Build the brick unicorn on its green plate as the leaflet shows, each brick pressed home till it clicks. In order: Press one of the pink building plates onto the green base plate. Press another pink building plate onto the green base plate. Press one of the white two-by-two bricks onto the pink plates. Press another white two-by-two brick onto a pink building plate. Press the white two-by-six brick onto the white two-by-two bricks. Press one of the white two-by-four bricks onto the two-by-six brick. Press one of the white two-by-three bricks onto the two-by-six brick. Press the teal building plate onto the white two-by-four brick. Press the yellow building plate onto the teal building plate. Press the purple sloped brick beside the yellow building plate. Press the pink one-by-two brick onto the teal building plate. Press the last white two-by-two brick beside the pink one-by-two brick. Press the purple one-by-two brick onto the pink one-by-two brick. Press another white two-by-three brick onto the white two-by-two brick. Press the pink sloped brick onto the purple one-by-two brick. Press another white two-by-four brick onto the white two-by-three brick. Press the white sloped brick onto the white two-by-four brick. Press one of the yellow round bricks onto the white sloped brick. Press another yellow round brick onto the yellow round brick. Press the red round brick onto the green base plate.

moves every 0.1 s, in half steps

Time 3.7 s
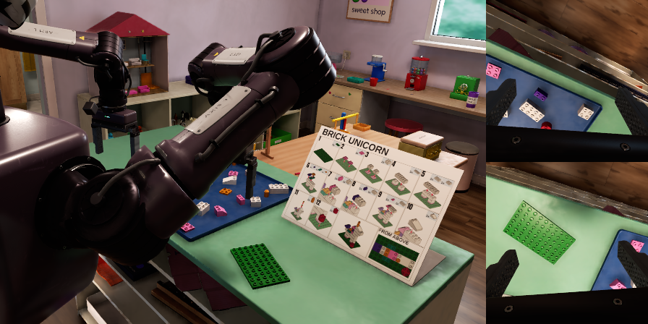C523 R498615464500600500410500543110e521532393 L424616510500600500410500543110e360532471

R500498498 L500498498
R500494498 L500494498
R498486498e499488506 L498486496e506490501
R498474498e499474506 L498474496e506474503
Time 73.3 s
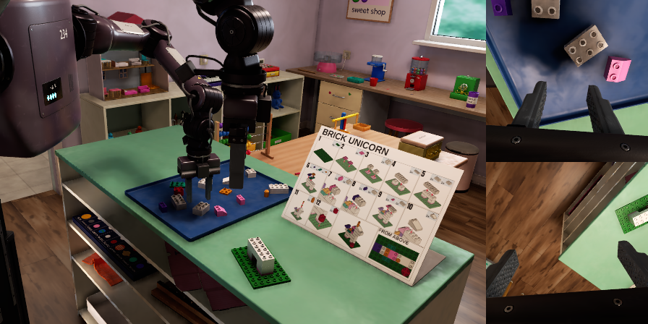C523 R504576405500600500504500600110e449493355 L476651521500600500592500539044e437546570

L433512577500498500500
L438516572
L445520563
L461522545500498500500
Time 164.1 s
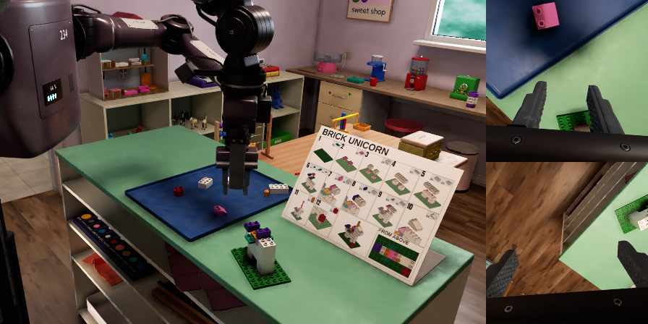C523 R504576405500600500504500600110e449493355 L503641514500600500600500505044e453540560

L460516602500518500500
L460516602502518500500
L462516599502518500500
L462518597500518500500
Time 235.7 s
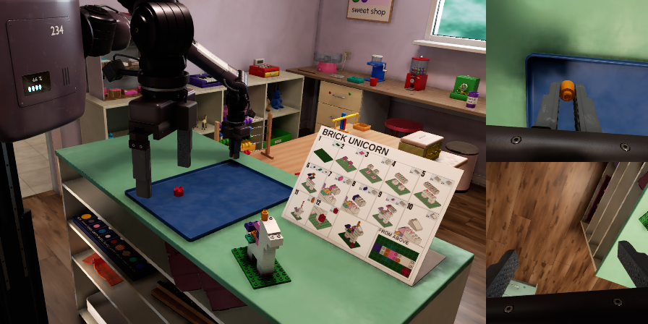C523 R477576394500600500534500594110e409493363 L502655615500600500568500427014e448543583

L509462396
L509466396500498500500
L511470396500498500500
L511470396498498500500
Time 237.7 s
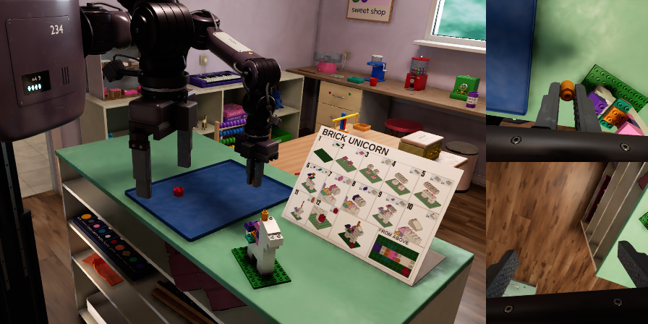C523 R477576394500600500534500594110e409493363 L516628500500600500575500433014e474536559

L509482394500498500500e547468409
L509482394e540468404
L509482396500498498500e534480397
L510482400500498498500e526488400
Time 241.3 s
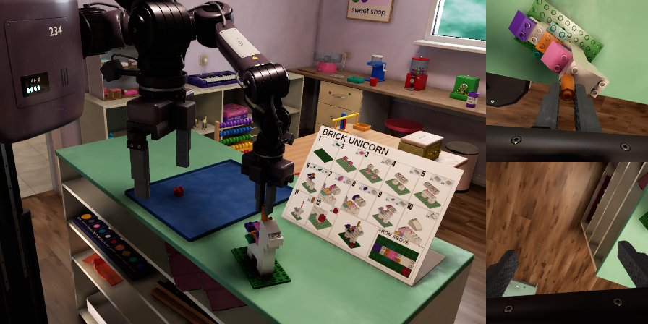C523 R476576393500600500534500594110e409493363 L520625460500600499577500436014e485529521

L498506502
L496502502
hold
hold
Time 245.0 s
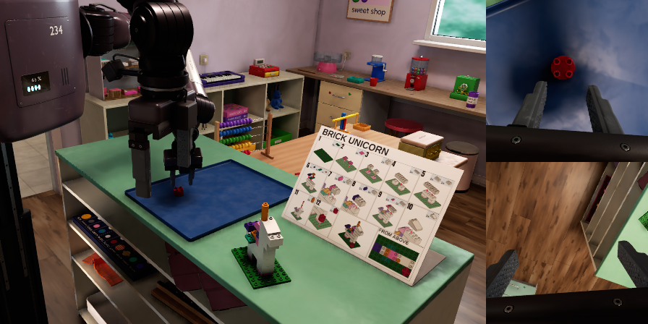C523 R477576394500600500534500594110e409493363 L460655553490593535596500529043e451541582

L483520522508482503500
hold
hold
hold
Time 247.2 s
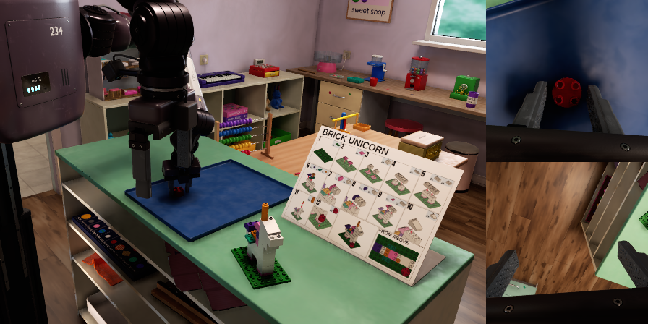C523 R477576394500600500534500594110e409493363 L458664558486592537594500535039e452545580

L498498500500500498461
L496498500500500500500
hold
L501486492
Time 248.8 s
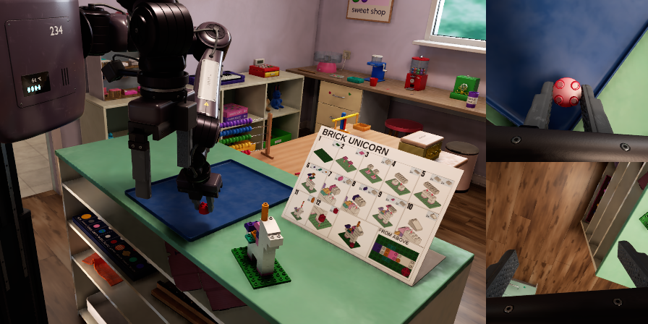C523 R477576394500600500534500594110e409493363 L484652508511592538596500471029e483543538

L548502401498538498500e516502415
L548504401498538498500
L548504403500538500500
L546504404500536500500
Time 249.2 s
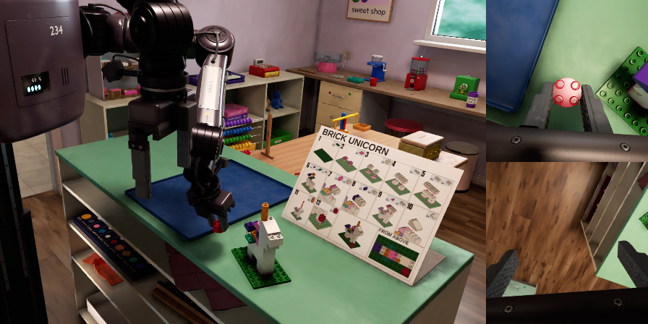C523 R477576393500600500534500594110e409493363 L494653489521592534585500447029e485544520

L548504403498536498500
L550504403498538498500
L550508403500538500500
L547512409500538500500
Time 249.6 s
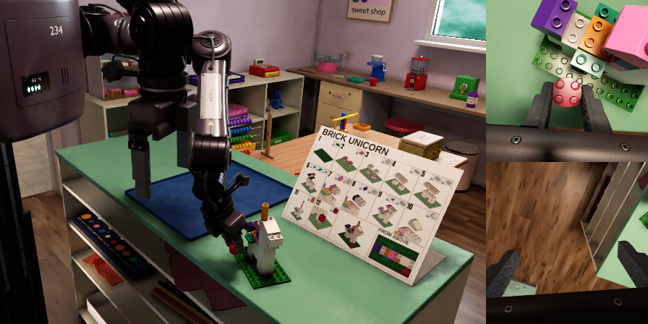C523 R477576393500600500534500594110e409493363 L507655465530592526564500423029e484546505

L546516418500538498500
L540518435498536498500
L531522458498536500500
L520520481498530500500e498516498
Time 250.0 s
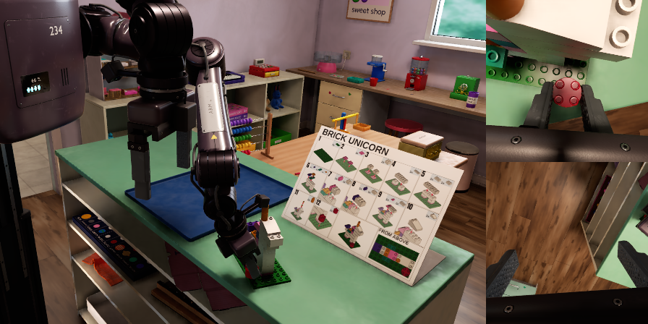C523 R477576393500600500534500594110e409493363 L516660450536592516540500409029e481548495

Le500514504
hold
hold
L498498502
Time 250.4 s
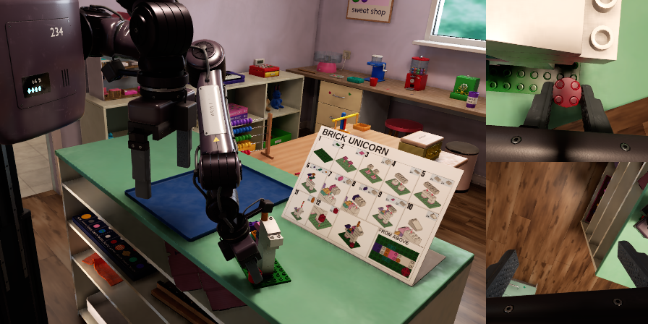C523 R477576393500600500534500594110e409493363 L517661449537592513535500406029e481549496

hold
hold
hold
L499498504
hold
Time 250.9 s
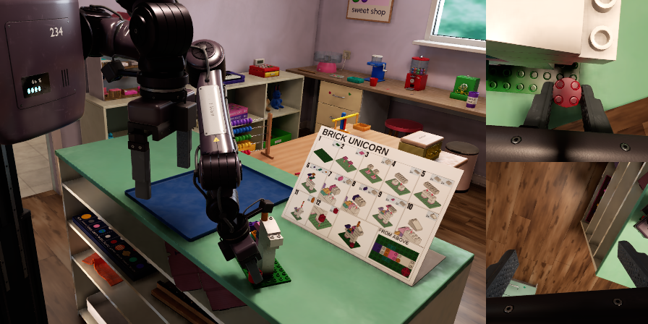C523 R477576393500600500534500594110e409493363 L517661449537592513535500406029e481549496

hold
hold
L505502505
L511504507
L507504505500502500500
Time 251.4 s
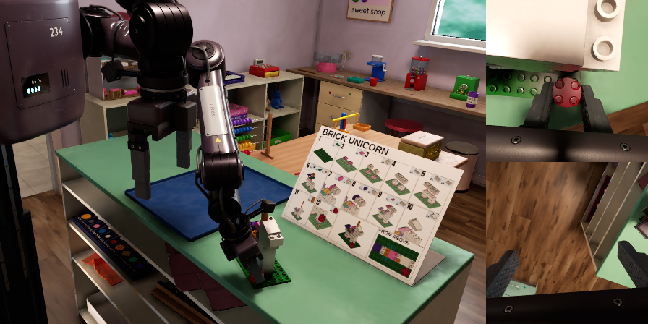C523 R477576393500600500534500594110e409493363 L519661450537592514535500406029e481550497

hold
L498500502
hold
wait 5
L496504502500498500500
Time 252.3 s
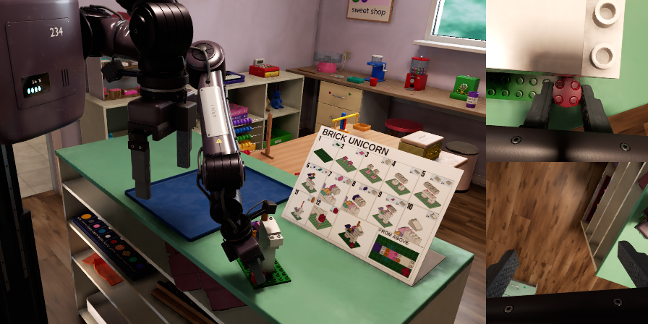C523 R477576393500600500534500594110e409493363 L519662450537592513534500406029e481550497

L496510502
L498514502
L498518502
L498518502
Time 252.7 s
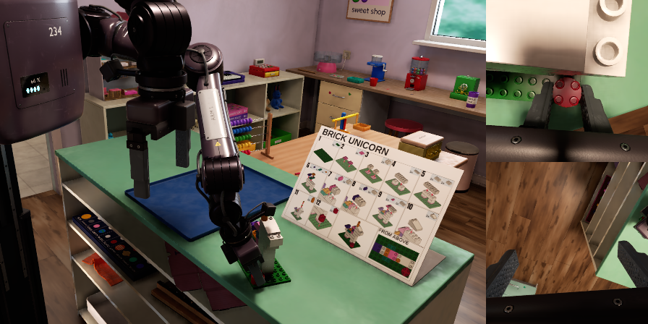C523 R476576393500600500534500594110e409493363 L519663450537592514535500406029e481551496

L498514502
L498508502
L498502502
hold
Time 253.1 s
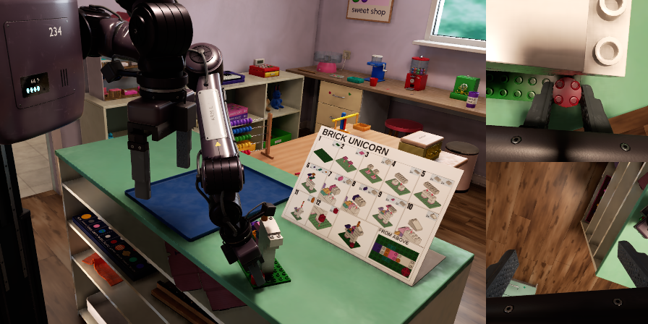C523 R477576393500600500534500594110e409493363 L519663450537592514535500406029e481551496

hold
L496500502500500500500
hold
hold
L496500502500500500517
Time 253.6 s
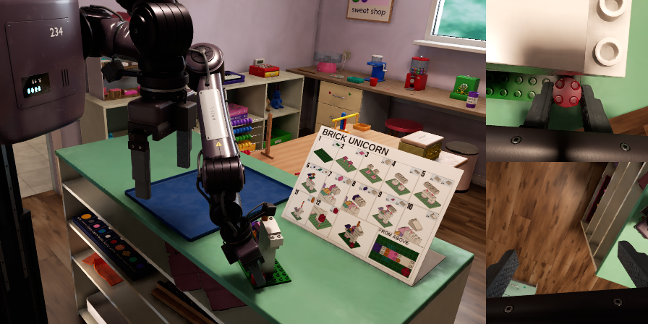C523 R477576393500600500534500594110e409493363 L519663450537592514535500406029e481551496

hold
hold
hold
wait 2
L496496500
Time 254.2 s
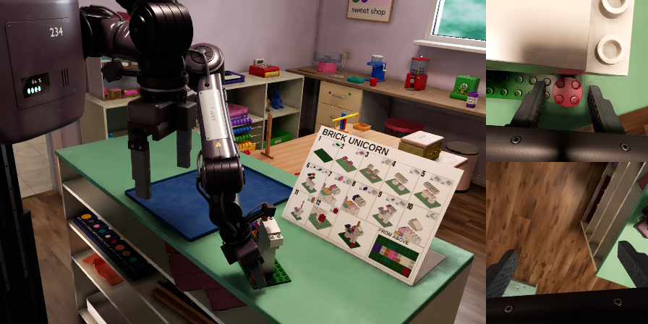C523 R477576393500600500534500594110e409493363 L519664450537592514535500406046e481551496

L490476499
L478456499
L458444503
L437442512
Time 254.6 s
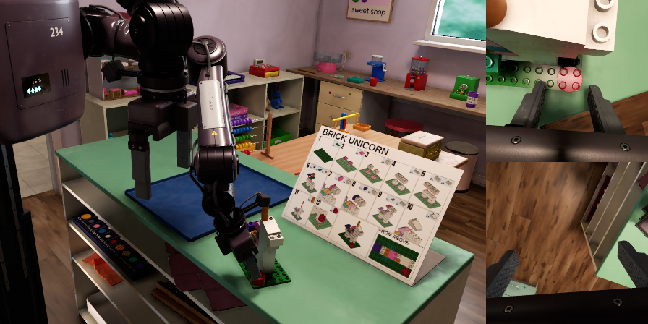C523 R477576393500600500534500594110e409493363 L514656449537592514535500406046e483546499

L422448522
L417456528e506472519
L430460521
L453464512
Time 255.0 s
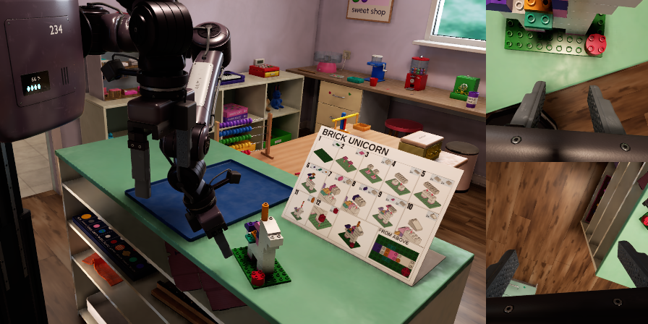C523 R477576393500600500534500594110e409492363 L498645454538592513535499406046e484540503

L481490508
L503516506
L504520503
hold
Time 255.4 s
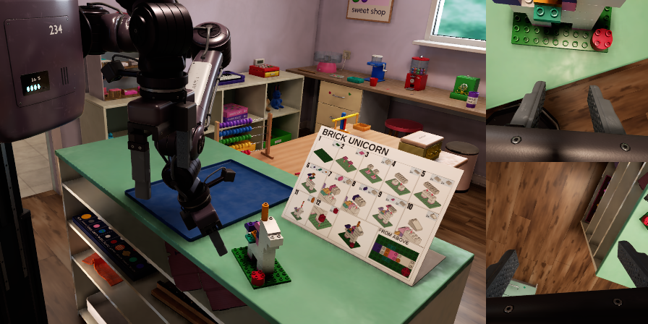C523 R477576393500600500534500594110e409493363 L496646455537592514535500406046e484540504

hold
hold
L498498502
hold
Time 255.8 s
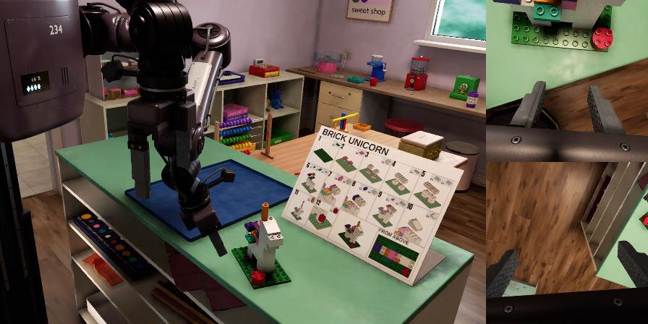C523 R476576393500600500534500594110e409493363 L496646455537592514535500406046e484540504

hold
hold
hold
hold
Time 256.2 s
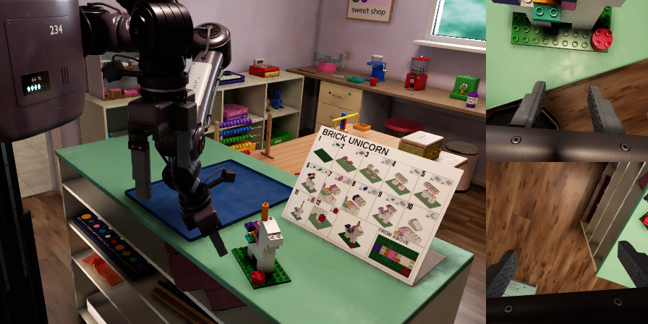C523 R477576393500600500534500594110e409493363 L496646455537592514535500406046e484540504

hold
hold
hold
hold
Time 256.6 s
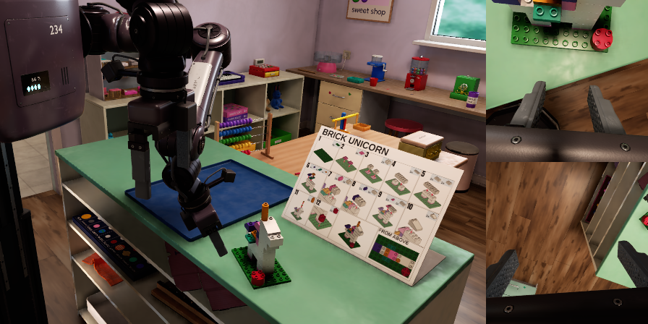C523 R477576393500600500534500594110e409493363 L496646455537592514535500406046e484540504

done
